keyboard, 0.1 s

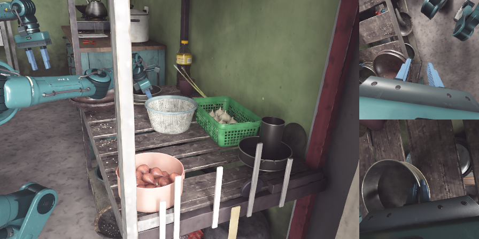R -128 421 1281, 31 89 35, 41 21 -89, 6. L -519 240 1077, 15 99 -1, -99 15 5, 41. Camera 462, 1 38 92, 100 -3 0

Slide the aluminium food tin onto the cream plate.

R> z18
